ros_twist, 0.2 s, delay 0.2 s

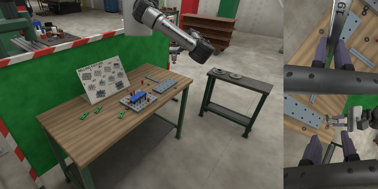R 300 54 1289, -34 60 -72, 0 77 64, 40. L 287 197 1136, -7 -65 -76, -99 16 -5, 19. Base. Camera 93 -1244 1739, -5 82 -57, 100 6 -1

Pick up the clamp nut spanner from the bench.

right_twist: {linear: {x: 0.000, y: 0.000, z: 0.000}, angular: {x: 0.00, y: 0.00, z: 0.00}}
right_gripper: {position: 0.040}
left_twist: {linear: {x: 0.017, y: -0.020, z: 0.021}, angular: {x: -0.16, y: 0.09, z: 0.16}}
left_gripper: {position: 0.000}
cmd_vel: {linear: {x: 0.000, y: 0.000}, angular: {z: 0.00}}
